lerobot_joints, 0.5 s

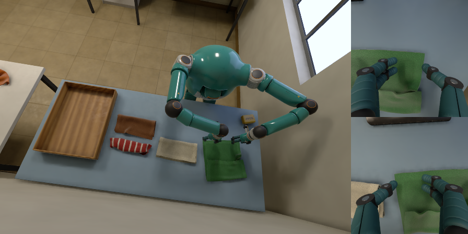R joints 118 34 -90 96 98 -74 -13, 446 41 54, -1 2 -100, -14 99 2, 51, tips 0 -35 146, 12 34 147, -12 33 147. L joints 107 84 -90 123 -86 68 157, 427 239 55, 2 -8 -100, -10 99 -8, 52, tips 0 35 146, 12 -34 147, -12 -33 147. Torso joints 412. Base. Camera 757 -272 1117, -38 4 -92, -13 99 10
{"right_j1.pos": 118.1, "right_j2.pos": 33.6, "right_j3.pos": -89.9, "right_j4.pos": 95.7, "right_j5.pos": 98.0, "right_j6.pos": -74.3, "right_j7.pos": -12.7, "right_grip.pos": 40, "right_thumb_x.pos": 0.0, "right_thumb_y.pos": -34.5, "right_thumb_z.pos": 145.8, "right_index_x.pos": 11.5, "right_index_y.pos": 33.6, "right_index_z.pos": 146.6, "right_middle_x.pos": -11.5, "right_middle_y.pos": 33.3, "right_middle_z.pos": 146.8, "left_j1.pos": 106.7, "left_j2.pos": 84.0, "left_j3.pos": -90.2, "left_j4.pos": 123.4, "left_j5.pos": -86.1, "left_j6.pos": 68.4, "left_j7.pos": 157.3, "left_grip.pos": 41, "left_thumb_x.pos": 0.0, "left_thumb_y.pos": 35.1, "left_thumb_z.pos": 145.6, "left_index_x.pos": 11.5, "left_index_y.pos": -33.6, "left_index_z.pos": 147.0, "left_middle_x.pos": -11.5, "left_middle_y.pos": -33.5, "left_middle_z.pos": 146.7, "t1.pos": 411.9, "forward.pos": 0.0, "left.pos": 0.0, "turn_left.pos": 0.0}

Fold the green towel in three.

{"right_j1.pos": 117.9, "right_j2.pos": 33.6, "right_j3.pos": -90.0, "right_j4.pos": 95.6, "right_j5.pos": 97.8, "right_j6.pos": -74.2, "right_j7.pos": -12.7, "right_grip.pos": 41, "right_thumb_x.pos": 0.0, "right_thumb_y.pos": -34.8, "right_thumb_z.pos": 145.9, "right_index_x.pos": 11.5, "right_index_y.pos": 33.4, "right_index_z.pos": 146.6, "right_middle_x.pos": -11.5, "right_middle_y.pos": 33.7, "right_middle_z.pos": 146.9, "left_j1.pos": 107.5, "left_j2.pos": 81.8, "left_j3.pos": -90.6, "left_j4.pos": 123.8, "left_j5.pos": -87.2, "left_j6.pos": 71.2, "left_j7.pos": 159.4, "left_grip.pos": 41, "left_thumb_x.pos": 0.0, "left_thumb_y.pos": 35.0, "left_thumb_z.pos": 145.6, "left_index_x.pos": 11.5, "left_index_y.pos": -33.9, "left_index_z.pos": 147.1, "left_middle_x.pos": -11.5, "left_middle_y.pos": -33.7, "left_middle_z.pos": 146.7, "t1.pos": 412.0, "forward.pos": 0.0, "left.pos": -0.2, "turn_left.pos": 0.0}
